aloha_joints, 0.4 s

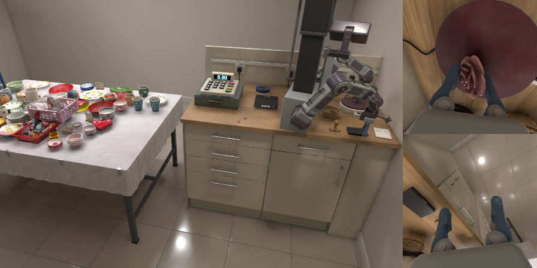R joints 154 2 43 101 34 -55 10, 362 -64 271, 0 0 -100, 0 -100 0, 72. L joints 158 23 -21 102 40 -38 -54, 313 502 222, -10 30 -95, 4 -95 -31, 33. Torso joints 424. Base. Camera 181 -1668 1084, -38 76 -52, 89 45 0
[2.761, 0.409, -0.364, 1.775, 0.701, -0.657, -0.939, 0.46, 2.688, 0.035, 0.742, 1.765, 0.596, -0.966, 0.170, 1.00, 0.424, 0.000, 0.000, 0.000]

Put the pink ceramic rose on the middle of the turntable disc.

[2.749, 0.422, -0.360, 1.786, 0.692, -0.630, -0.927, 0.68, 2.688, 0.034, 0.742, 1.764, 0.596, -0.966, 0.171, 1.00, 0.424, 0.000, 0.000, 0.000]
